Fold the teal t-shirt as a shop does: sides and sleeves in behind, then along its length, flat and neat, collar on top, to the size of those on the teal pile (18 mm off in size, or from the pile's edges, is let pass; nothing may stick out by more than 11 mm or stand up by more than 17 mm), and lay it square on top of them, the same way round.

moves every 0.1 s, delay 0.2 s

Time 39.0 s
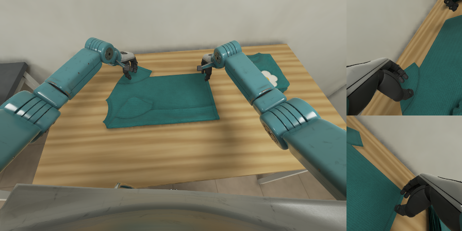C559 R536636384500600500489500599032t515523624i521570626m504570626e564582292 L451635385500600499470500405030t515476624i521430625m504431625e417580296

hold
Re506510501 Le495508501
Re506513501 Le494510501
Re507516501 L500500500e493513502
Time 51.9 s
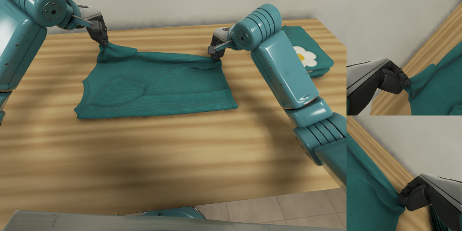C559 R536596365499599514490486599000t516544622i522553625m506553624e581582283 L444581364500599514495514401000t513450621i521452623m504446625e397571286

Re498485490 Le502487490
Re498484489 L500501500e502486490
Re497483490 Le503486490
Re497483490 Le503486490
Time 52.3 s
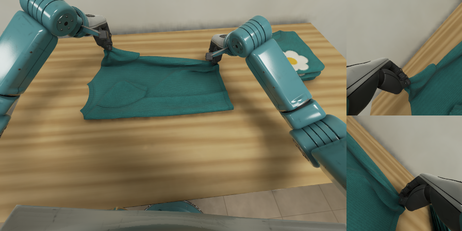C559 R536604369499599514490486599000t516544622i522553625m506553624e580584283 L444589367500599514495514401000t513450621i521452623m504446625e398573286

Re496483490 Le503485491
Re496483491 Le503485491
Re496482492 Le504485492
Re495482492 Le504485492
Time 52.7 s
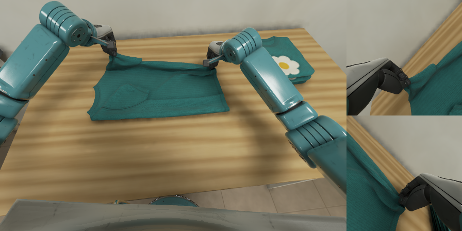C559 R536613373499599513490486599000t516544622i522553625m506553624e579586283 L444598372500599514495514401000t513450621i521452623m504446625e400576286

R500500500501500501500e495482492 Le504485492
R500500500e494481493 L500500500e505485492
Re493480494 Le505484493
Re493479495 Le505484493
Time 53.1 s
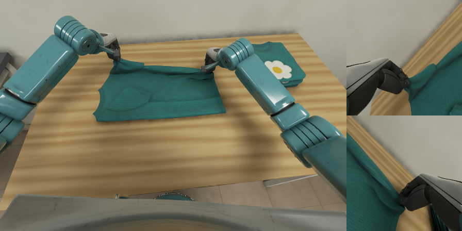C559 R536622377498599514490486598000t516544622i522553625m506553624e577587284 L444607375500599514495514401000t513450621i521452623m504446625e401579287

Re492479496 Le505484494
Re492479496 Le506484494
R500499500e492479497 L500499500e506484495
Re492482498 Le505486496
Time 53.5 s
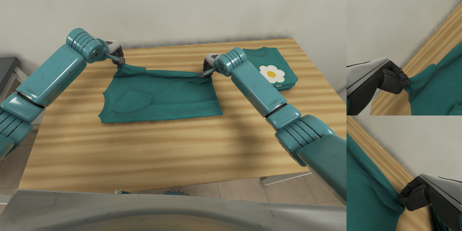C559 R536632380498599514490486598000t516544622i522553625m506553624e574588285 L445617379500599514495514401000t513450621i521452623m504446625e404581287

Re494486498 Le504489497
Re495489499 Le503492497
R500499500e496491499 L500499500e502493498
Re497493500 L500498500e502495499
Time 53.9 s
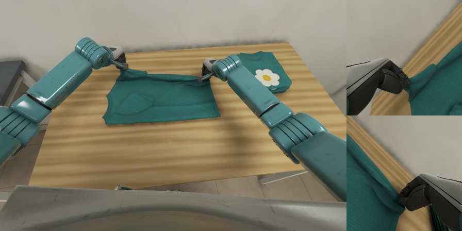C559 R536639383498599514490486598000t516544622i522553625m506553624e571587287 L445625381500599514495514401000t513450621i521452623m504446625e406583288

Le501497499
hold
hold
hold
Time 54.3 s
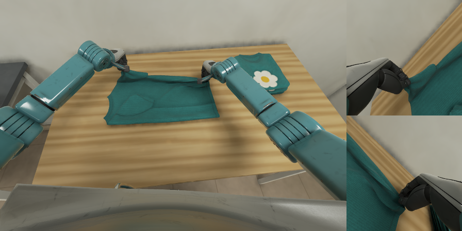C559 R536642384498599514490486598000t516544622i522553625m506553624e569587287 L445627382500599514495514401000t513450621i521452623m504446625e407584288

hold
L500499497501498500500
R501499499501500500500 L501499494501497500500
R500499498502500500500 L501500491501496500500
R500499497502500500500 L501499490502495500500
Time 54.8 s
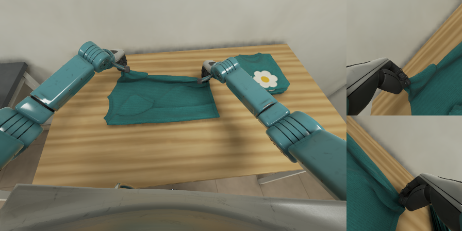C559 R536642384498599514490486598000t516544622i522553625m506553624e570587287 L445627381500599515497515401000t513450621i521452623m504446625e407584287

R500499497503500500500 L501500488503495500500
R501499498503500500500 L502499487503494500500
R500499497503500500500 L502500485503493500500
R500499497504500501500 L502500484503493500500
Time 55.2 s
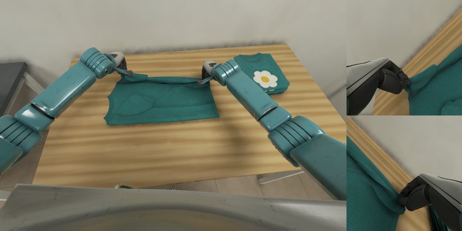C559 R537642383498598518490482598000t516544622i522553625m506553624e571589285 L445627377499598518504518402000t513450621i521452623m504446625e406587284

R501500496504500501500 L501500483503492501500
R501500496504500500500 L501499483503491501500
R501500496504500500500 L503500482504491500500
R500500496504500500500t505533481 L503502481505492501500
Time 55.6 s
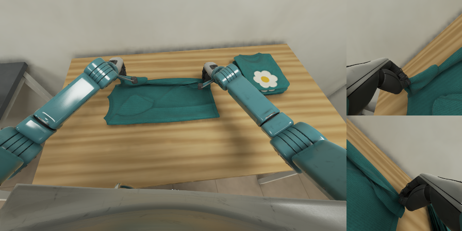C559 R537642381498597523490477597000t516544622i522553625m506553624e573592282 L446627370496597522515523404000t513450621i521452623m504446625e406591279

R500500495504500500500 L503505481505492501500
R501500495504500501500 L503507481504492501500e504508488
R501501495504500501500 L502509482504491502500
R501501495505500500500 L502510483505491502500
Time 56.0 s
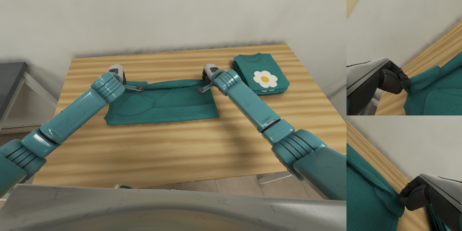C559 R537641380497596529490471595000t516544622i522553625m506553625e574594279 L447628362492596528527529408000t513450621i521452623m504446625e407596273

R500502495505500500500 L502511484504492502500
R500503495504500501500 L502510485504494502500
R500503496504500501500 L501510487503495502500
R501503496503500500500 L501511488503495501500
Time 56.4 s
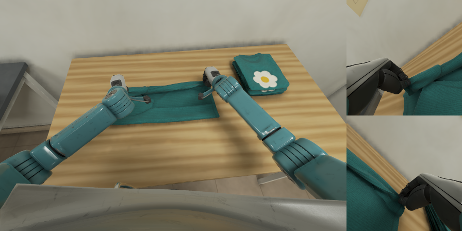C559 R537642378497594535490465593000t516544622i522553625m506553625e575597275 L447632355486593533537536414000t513450621i521452623m504446625e410600268

R500503496503500500500 L501511489502495501500
R500504496503500500500 L501510491502496502500
R500503497503500500500 L501510492502496502500
R501502497503500500500 L501509493502497501500
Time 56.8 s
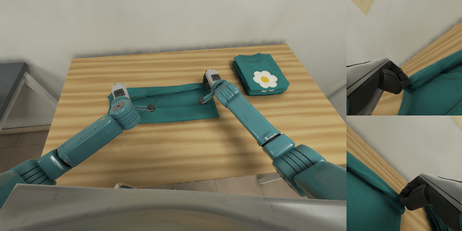C559 R537644376496592539491460591000t516544622i522553625m506553625e575600271 L448637350481592536542540419000t513450621i521452623m504446625e412603263

R500502497 L501507494502497500500
R500502498 L501506496
R500501499501500500500
L500501499
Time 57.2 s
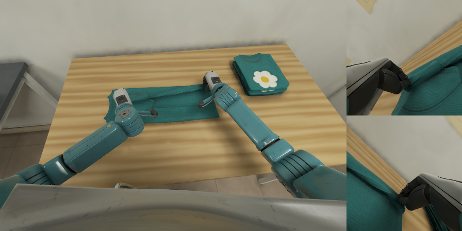C559 R538644375496590542491457590000t516544622i522553625m506553625e574601269 L448640348479590537545543422000t513450621i521452623m504446625e414605261

hold
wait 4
R500500499t505531482i497476487m499489494 Lt506475485i498518490m501513493
R501499498t503519491i498485493m499494497 L501500499t505486493i499509495m500508496
R501499498t500500499i499499498m498502499 L502500498t503506501i500495500m500499498
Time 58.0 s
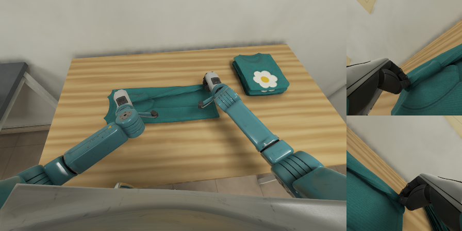C559 R537645375496590543491457590000t516544622i522553625m506553625e574602268 L448641347479590538545543422000t513450621i521452623m504446625e415605260

R500499498t500493502i499503500m498504501 L502499497t502512504i500492502m500498500
R500499498t500486502i499509500m499509501 L501499497t502520504i499487502m501491500
R500498498t501489502i500505500m499505501 L501500498t503515504i499493502m500495501
R500498498t500489501i500508500m500508500 L501500498t501511501i499491500m500492500
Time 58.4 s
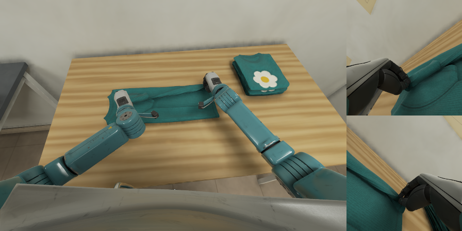C559 R538644374496590543491457590000t515543622i521555625m505555625e575602267 L449641347479590538545543422000t513452621i522449624m504445625e415605260

R500499498t500497500i500502500m500502500 L501499497t500502500i500498500m500499500
R500499498t500495500i500506500m500506500 L501499497t500506500i500493500m500494500
R500499498t500499500i500502500m500502500 L501500498t500501500i500498500m500499500
R500499498t500494500i500506500m500506500 L502500498t500507500i500493500m500493500
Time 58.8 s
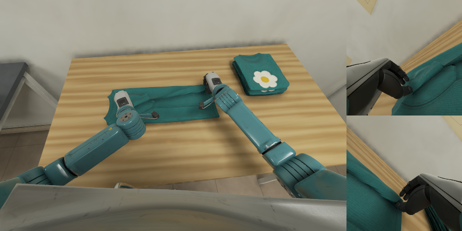C559 R538644373496590543491457590019t515530625i521563625m504563625e575602266 L449640345479590538545543422017t515469625i521438625m504437625e415605259

R501499498t500498500i500502500m500502500 L502499498t500502500i500498500m500498500
R501499498t500493500i500506500m500506500 L502499498t500507500i500493500m500493500
R500499498t500498500i500502500m500502500 L501499498t500502500i500499500m500499500
R500498498t500493500i500507500m500507500 L501500498t500507500i500494500m500493500e499499502
